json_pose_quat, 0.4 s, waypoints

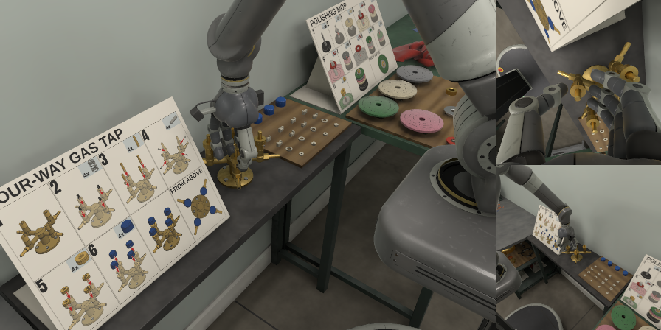R 545 25 114, 0 0 -100, 90 -43 0, 39, tips 0 -32 176, 30 30 178, 0 30 178, -30 30 178. Base. Camera 8 666 727, 49 -62 -61, -79 -62 0
{"arm": {"position": [0.545, 0.025, 0.114], "rotation": [0.001, 0.846, 0.533, 0.001], "gripper": 0.039, "thumb": [0.000, -0.032, 0.176], "index": [0.030, 0.030, 0.178], "middle": [0.000, 0.030, 0.178], "ring": [-0.030, 0.030, 0.178]}, "base": [0.000, 0.000, 0.000]}

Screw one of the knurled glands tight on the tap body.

{"arm": {"position": [0.546, 0.026, 0.114], "gripper": 0.033, "thumb": [0.000, -0.027, 0.175], "index": [0.030, 0.027, 0.177], "middle": [0.000, 0.027, 0.177], "ring": [-0.030, 0.027, 0.177]}}
